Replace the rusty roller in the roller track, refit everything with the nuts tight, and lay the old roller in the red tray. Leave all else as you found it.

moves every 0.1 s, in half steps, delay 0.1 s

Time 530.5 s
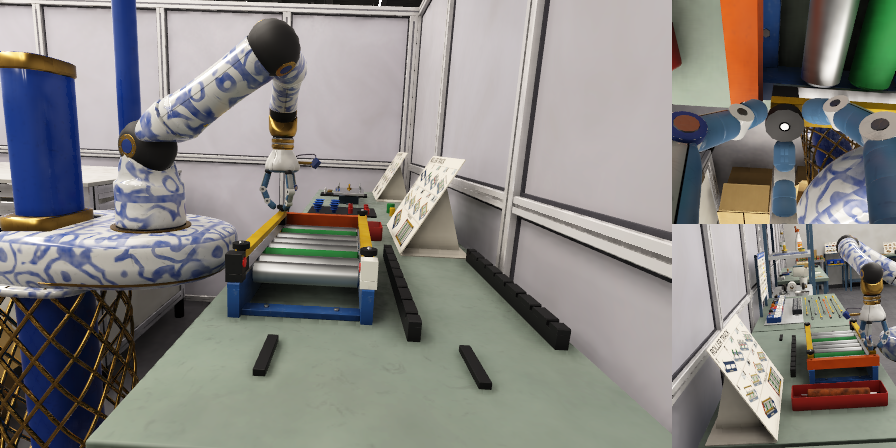C511 R466539525500600500452500413030t500478646i521512646m480512646e471455447

R500498500500550500500t500510496i488493495m512493494
R500500500499594502500t500511495i486492493m514492493
R500500500501614503500t500509497i490495496m510493495e468454515
R500498500502618501500t500510496i488494494m511492494
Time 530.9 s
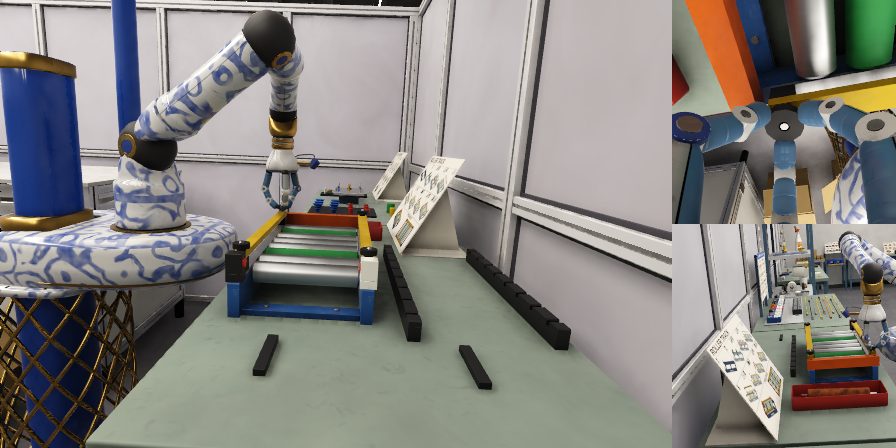C511 R466539525500600500423500436024t500480645i518510645m483510645e468450448

R500498500500616500500t500511495i486493493m513491493
R498498499499616502500t500513494i484492492m515489492e458454524
R498498499499616502500t500515493i482491491m516488490
R498498499499616502500i483491491
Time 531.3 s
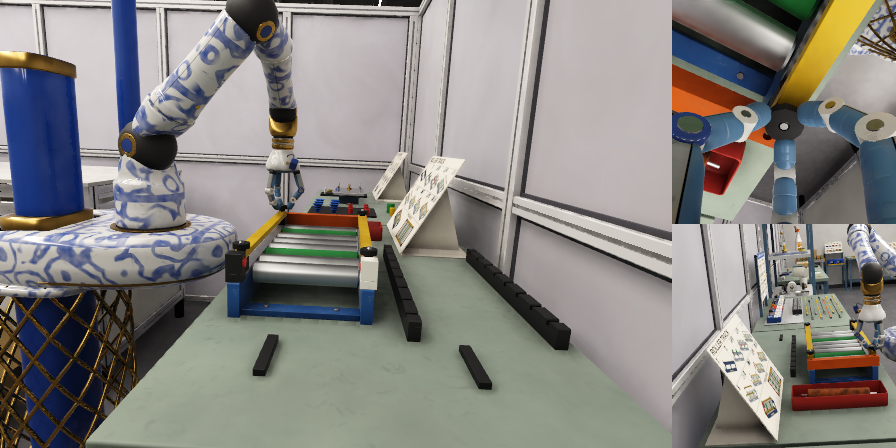C511 R466539525500600500402500521023t500480646i518510645m484510645e459439453

R498498499500616500500
R498500499500616500500e456466530
R498500499502616501500
R498498499501616503500i486490492
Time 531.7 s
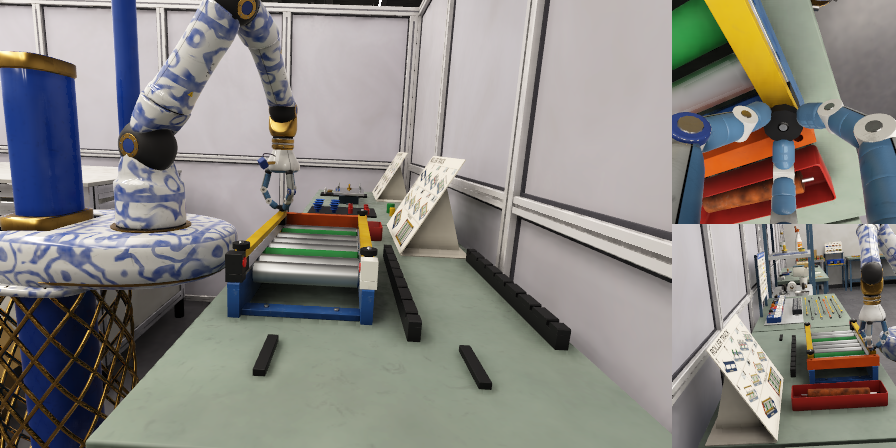C511 R466539525500600500455501589023t500481646i516510645m483509645e448431460

R497498501499616502500
R497500501500616500500
R498498499500614500500
R498498499501616503500e475490520
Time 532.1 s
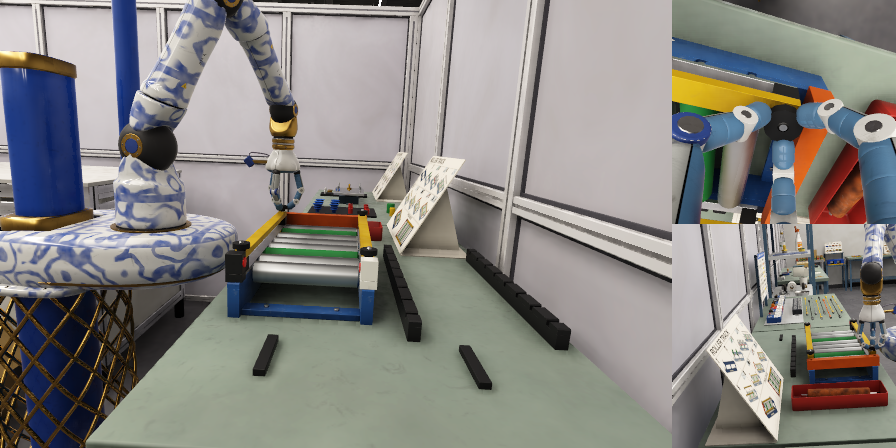C511 R466539525500600500541500591023t500481646i516510645m483510645e439425468

R497500501502618501500
R497500501500616500500t500514494i486490492m516489491
R497498501500616500500
R497498501499616502500
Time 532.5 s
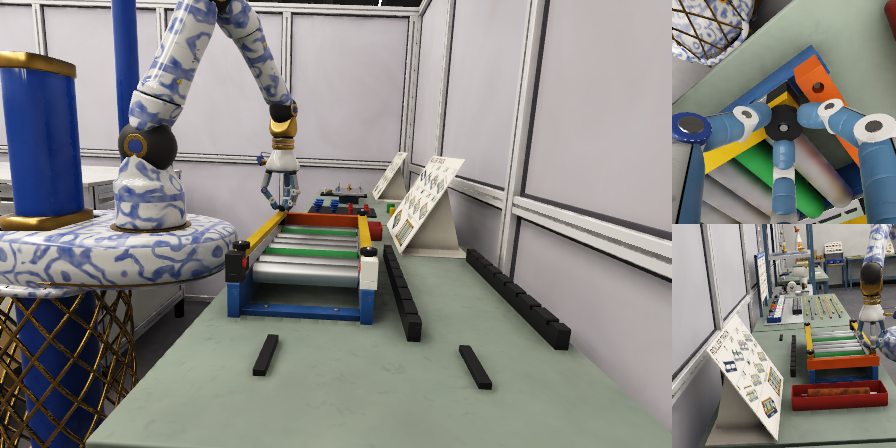C511 R466539525500600500597500525023t500481646i516510645m483510645e433423473

R497498501500616500500t500513494i488490493m515489492
R497500501500614500500t500511494m514489492e488498508
R497500501500616500500t500511495i489491494m513490493
R498498499500616500500t500510495i490491494m512490493
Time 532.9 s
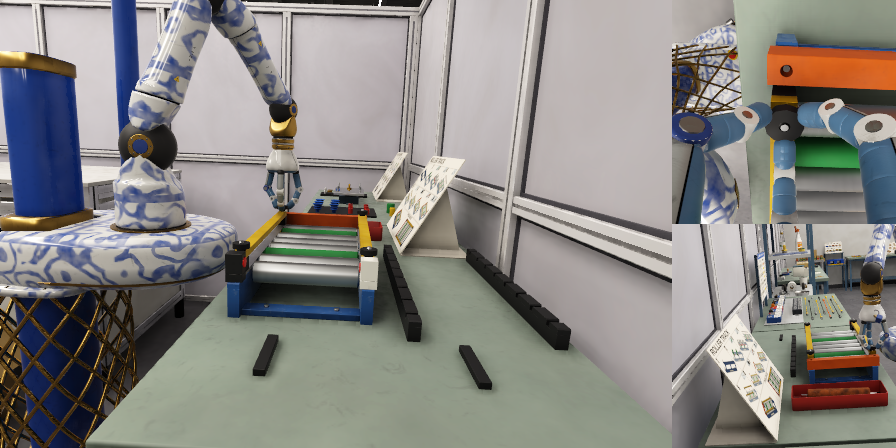C511 R466539525500600500580500440023t500481646i517511645m483511646e430422476

R497498501500614500500i489491494m512489493
R499500502500606500500
R499498502500568500500t500511495i487491493
R499498502500524500500
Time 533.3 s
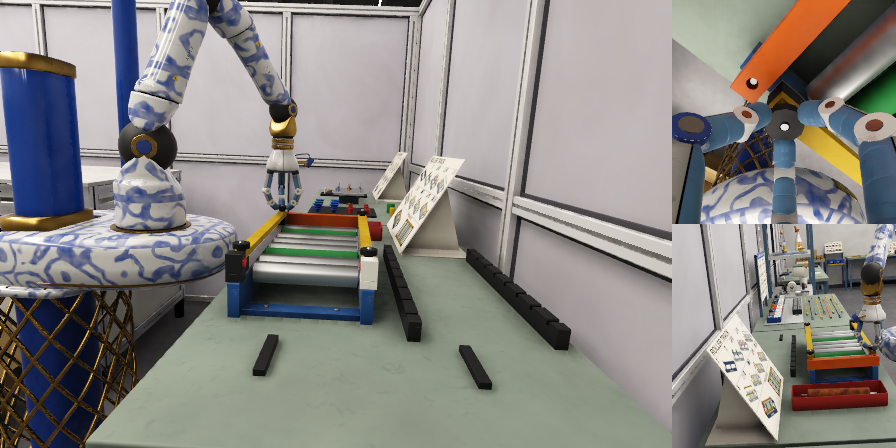C511 R466539525500600500507500400023t500481646i518510646m483510646e428422478

hold
hold
Rt500506498i493496497m506494497
R500498500500496500500t500499500i499500500m501500500
Ri501500500m499500500
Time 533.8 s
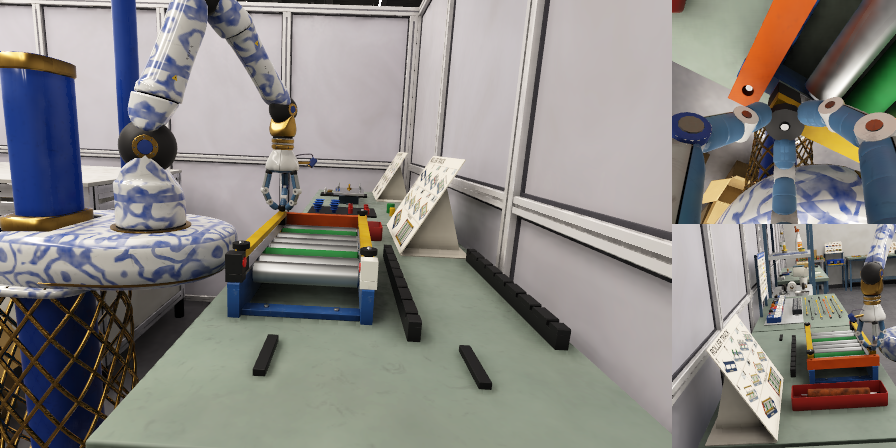C511 R466539525500600500496500400024t500481646i518510646m483510646e427422478

R500500500500488500500t500498500i502500500m499501500
R500500500500448500500t500498500i502501500m498501500
R500500500500404500500t500497500i502501500m498501500
R500500500500386500500t500495500i504502500m495502500
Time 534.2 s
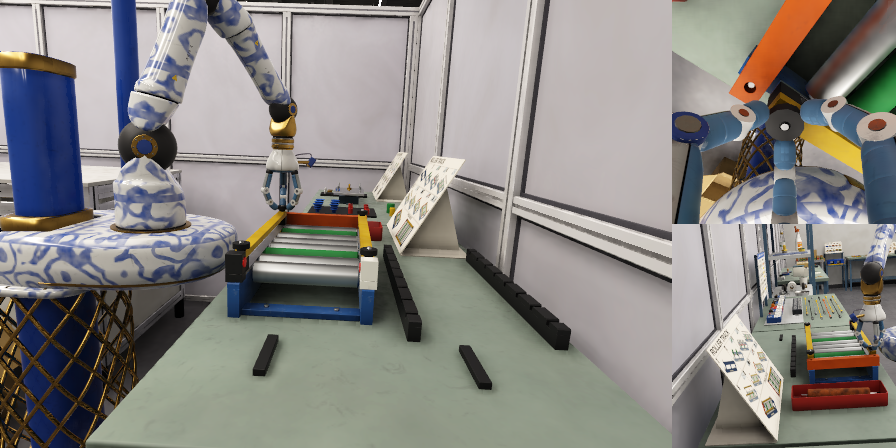C511 R466539525500600500514500401028t500478646i520511646m482512646e427422478

R498500499500384500500e519502486
R498500499500384500500t500496500
R500500500500384500500m498501500
R500500500500382500500
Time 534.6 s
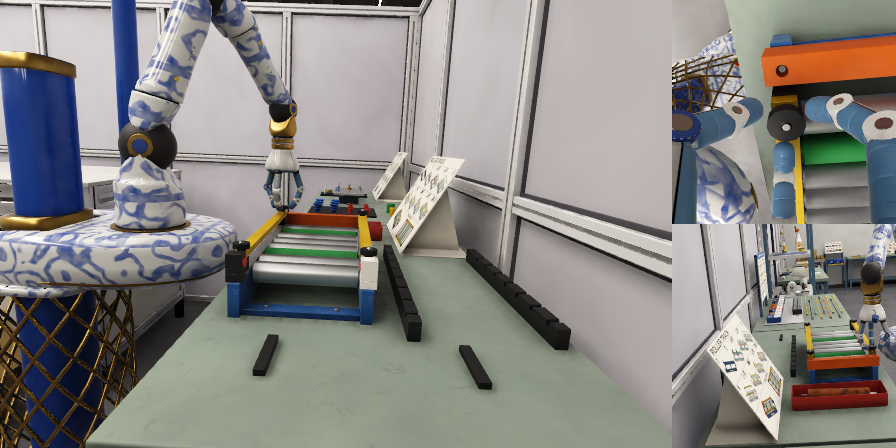C511 R466539525500600500585500447037t500473646i524513646m477513646e430422475

R500500500500384500500
R500500500500384500500
R500500500500384500500e524510477
R500500500500382500500
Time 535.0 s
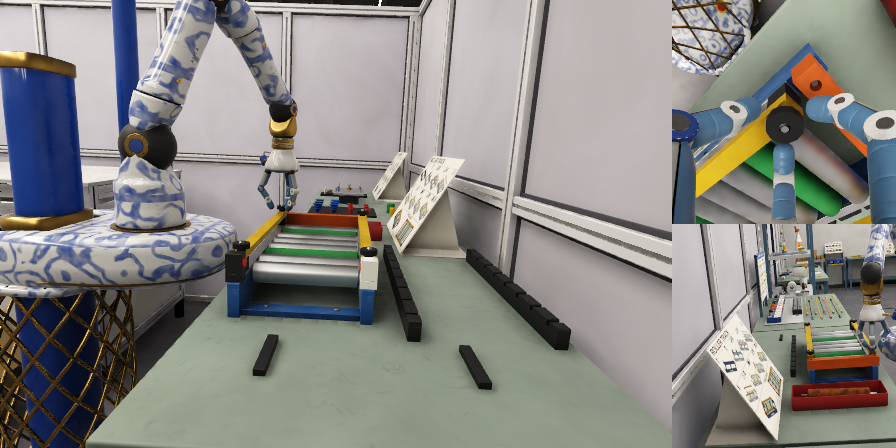C511 R466539525500600500594500533039t500472646i524513646m476514646e434423472

R502500501501382498500
R500500500501384498500
R498500499500382500500e539518468
R501500498500384500500
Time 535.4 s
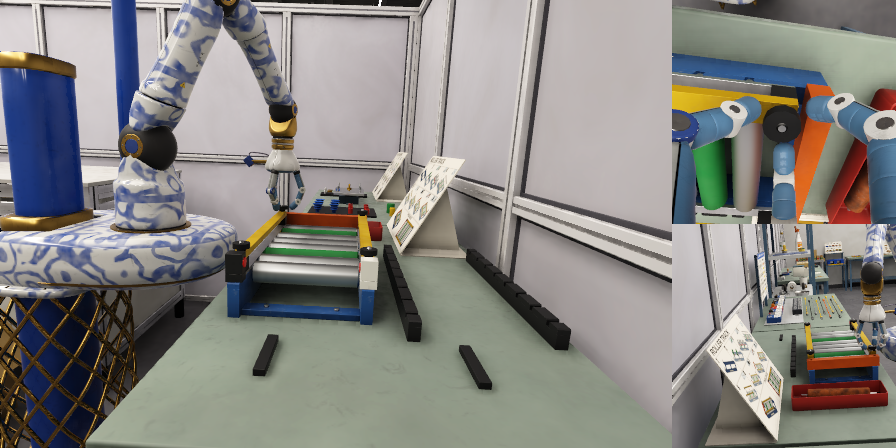C511 R466539525500600500532500595039t500472646i524513646m476514646e439426467

R503500499500384500500
R500500500499384497500
R499500502499384497500e548536466
R499500502500386500500
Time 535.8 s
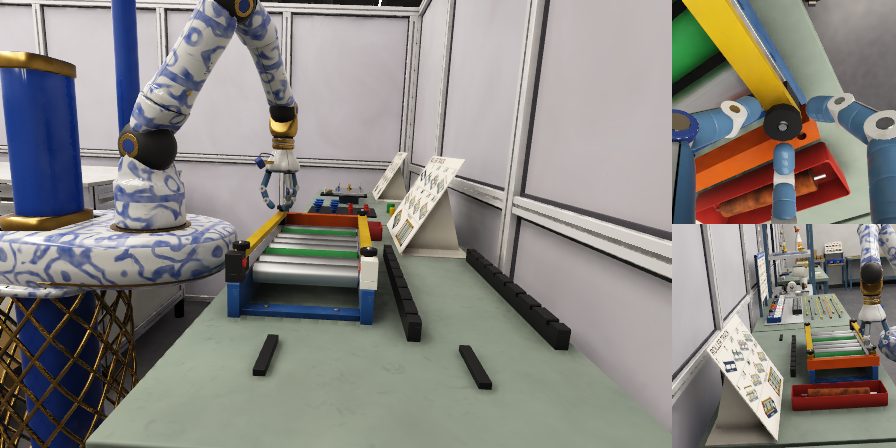C511 R466539525500600500446500584039t500472646i524513646m476514646e449431460

R501500498500384500500
R499500497501384498500
R500500500501384498500
R500502500498384499500
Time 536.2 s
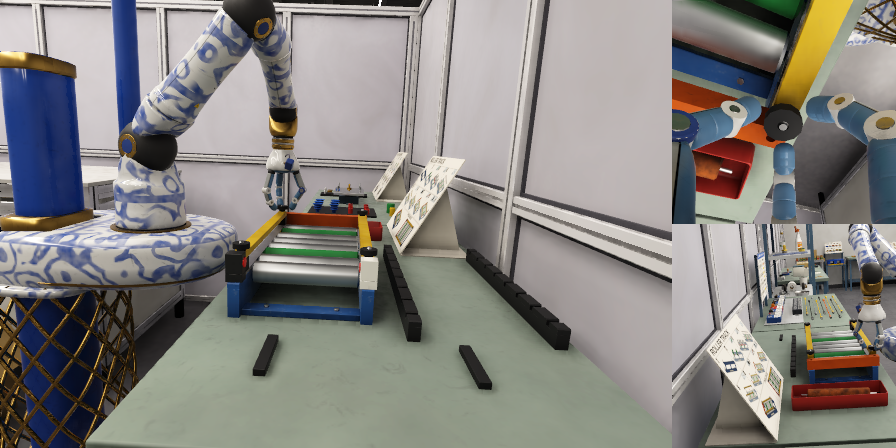C511 R466539525500600500401500511039t500472646i524513646m476514646e460441452

R500502500499386497500
R500500500501384498500e540554482
R500500500500392500500
R500500500500434500500
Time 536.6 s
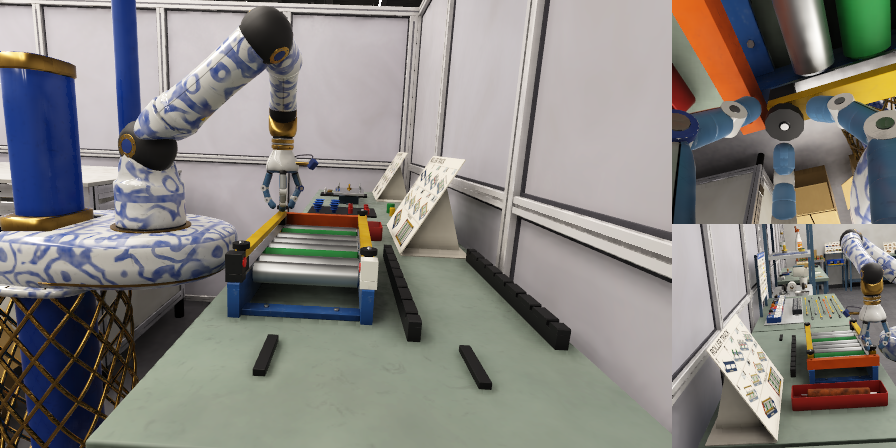C511 R466539525500600500429500429039t500472646i524513646m476514646e469452447

hold
R498500499500496500500
R500500500500500500500
Rt500502500i498499500m502499500
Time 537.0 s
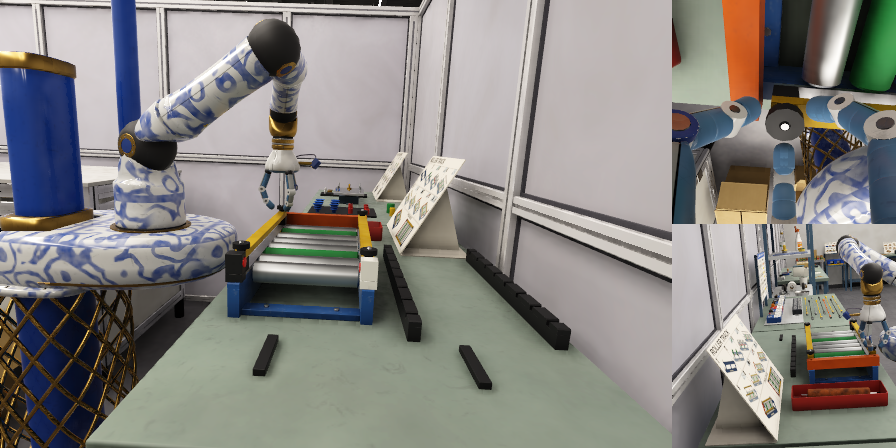C511 R466539525500600500453500412039t500472646i524513646m476514646e471455446

R501500498t500504500i496498500m504498500
R501500498500502500500
Rt500504500i496498500m504498500
R500498500500504500500t500504500i497498500m503498500
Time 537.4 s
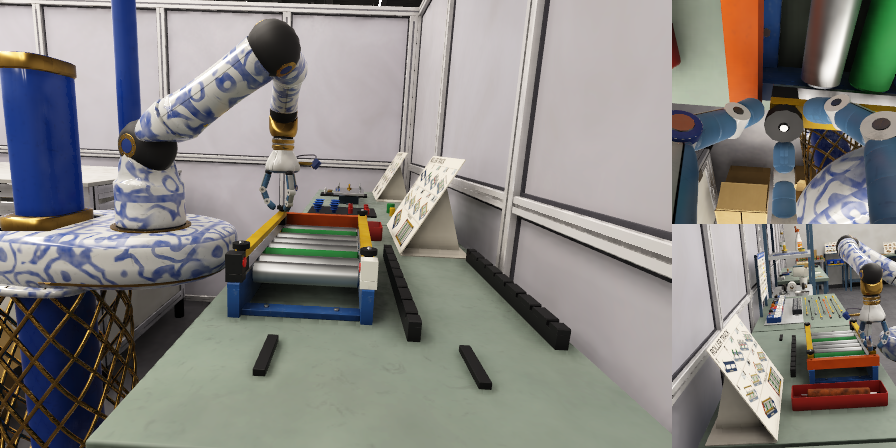C511 R466539525500600500453500412033t500475646i521512646m479512646e471455446

Rt500501500i498499499
R500500500500510500500t500506498i492495497m508495497
R500500500500550500500t500510496i486492493m514492493
R500500500500594500500t500506498i491495496m508495496e474462511
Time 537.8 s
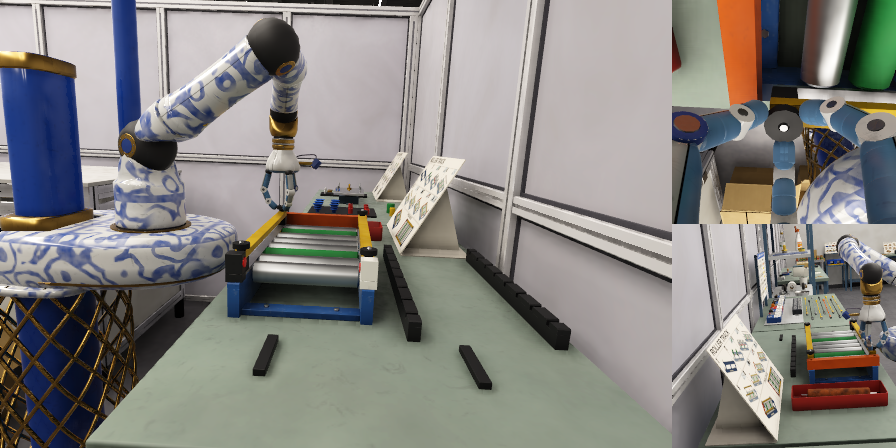C511 R466539525500600500449500414027t500478646i519510646m482511646e471455447

R500498500500612500500t500506497i489495495m509494495
R500498500499616502500t500508497i487495495m511493495
R500498500499616502500t500509496i485494493m513491493
R502498501502616501500t500511495i483493492m515490492
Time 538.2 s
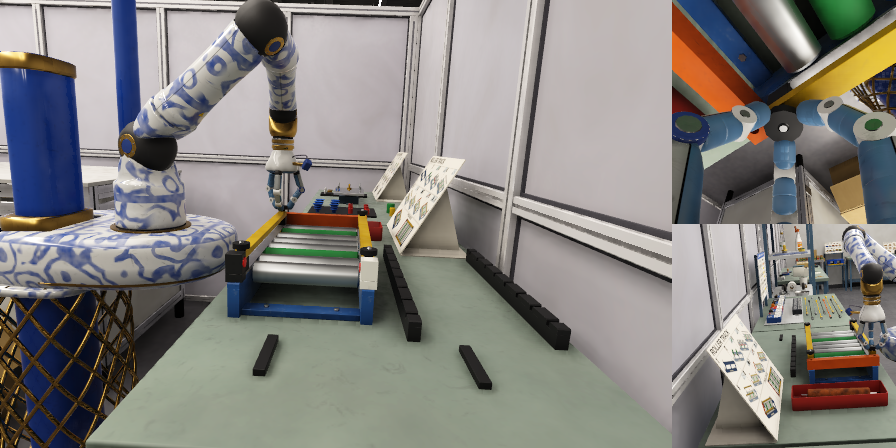C511 R466539525500600500403500476024t500480645i518509646m483510646e464445450

R500498500502616501500t500512494i482492490m517489490e457456526
R500498500499616502500t500512494i481491489m518489489
R502498501499614502500
R502498501500616500500i481492490
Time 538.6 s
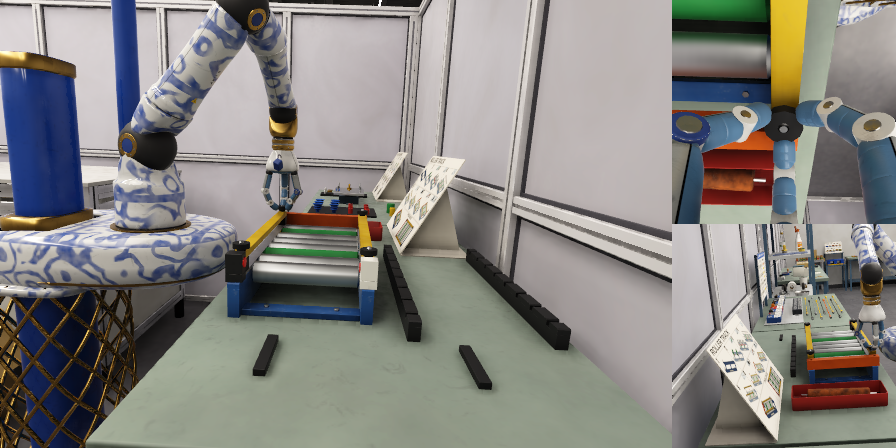C511 R466539525500600500420500561023t500481645i517509645m483510646e454435456

R502498501500616500500m517488490e457470532
R500498500500618500500
R502498501500616500500
R502498501500616500500
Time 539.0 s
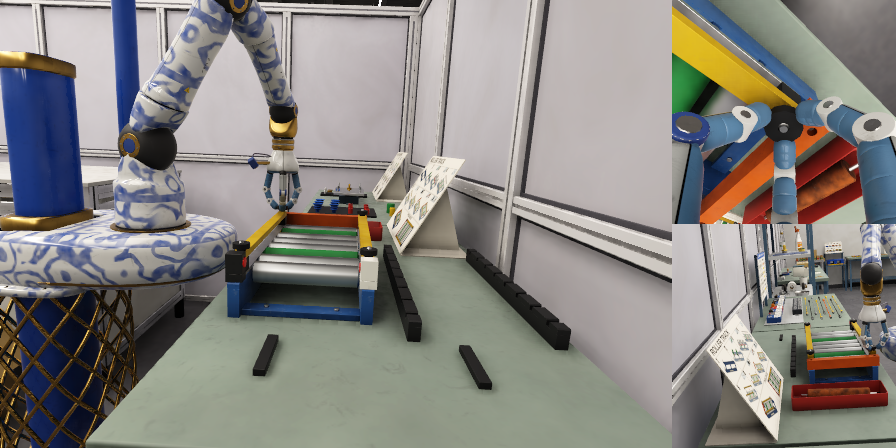C511 R466539525500600500498500600023t500481645i517509645m483510645e444428464

R503498499502616501500
R501498498502618501500e475490520
R501498498499618502500i480493489m517489490
R501498498499616502500
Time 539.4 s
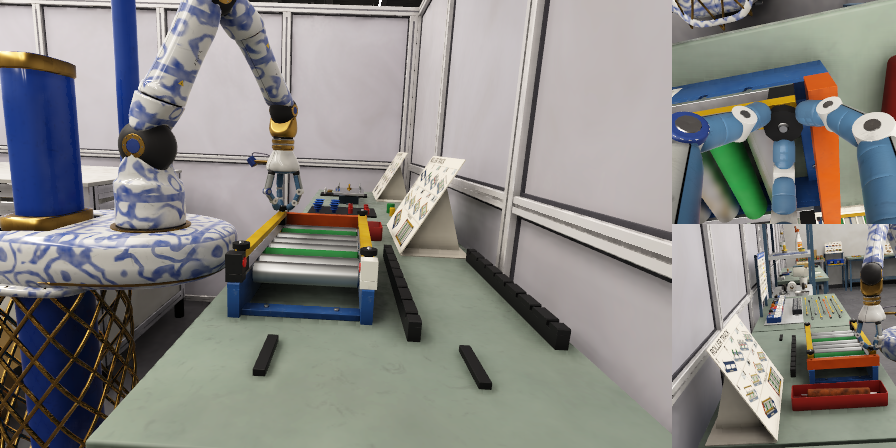C511 R466539525500600500577500564023t500480645i517508645m483510645e437424470

R501498498500614500500
R501498498500616500500
R501498498500618500500
R501498498500616500500i480494490
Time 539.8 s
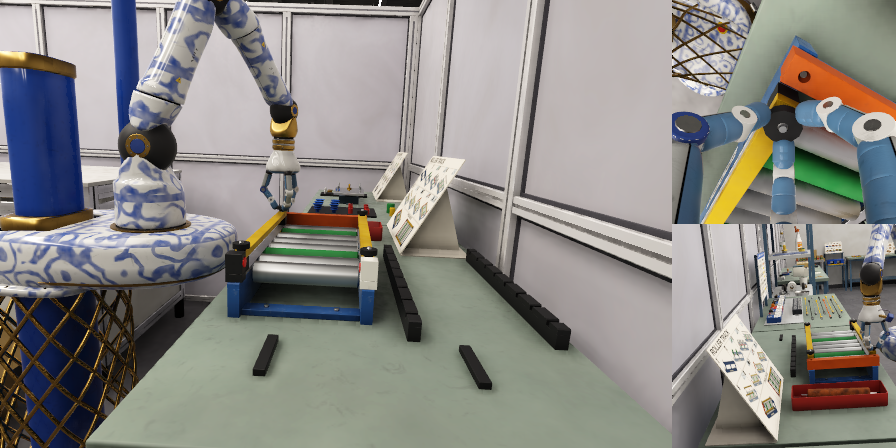C511 R467539525500600500598500481023t500480645i517508645m483509645e432423475

R500498500500616500500
R500498500500616500500
R500498500500614500500
R500498500500606500500e492498503
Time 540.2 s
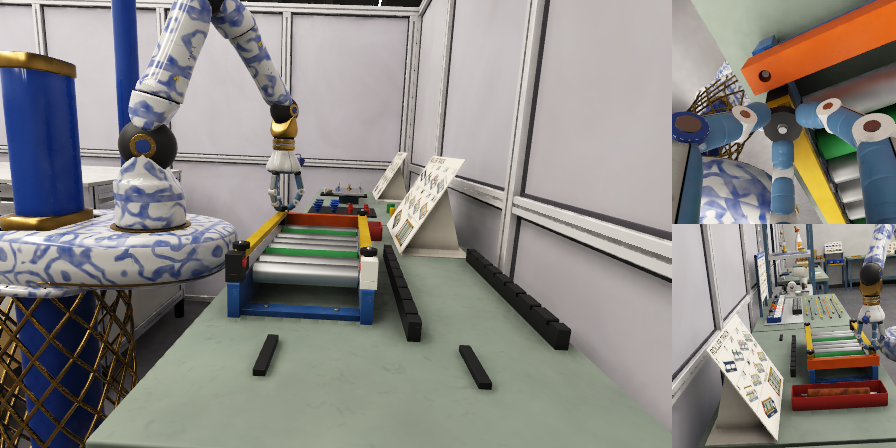C511 R467539525500600500546500411023t500480645i516509645m482509646e429422478

R500498500500568500500
hold
Rt500510496i485494492m517492491
R500498500500500500500t500507497i488496494m514494493
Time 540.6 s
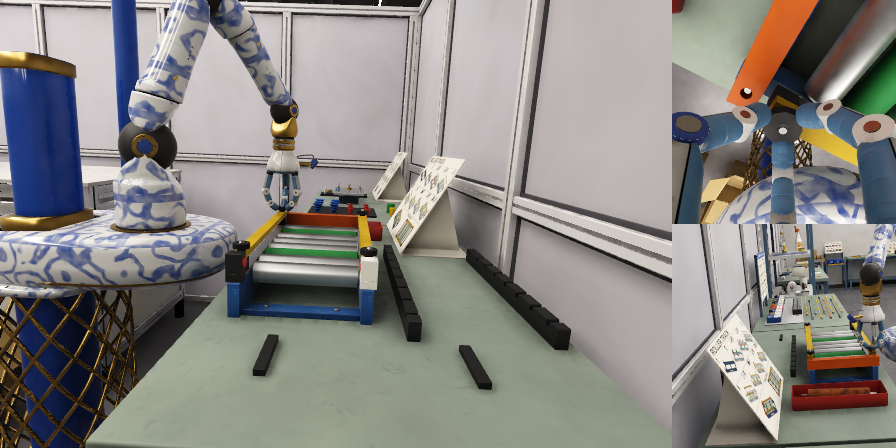C511 R467539525500600500496500400023t500481645i516510645m482509646e428422478

Rt500506498i491497496m511495495
Rt500502499i497499499m504498499
R500498500500498500500t500499500i500499500m500499500
Ri501500500m499500500
R498498499500490500500t500498500i501501500m499500500
R498498499501448498500t500498499i502501499m498501499
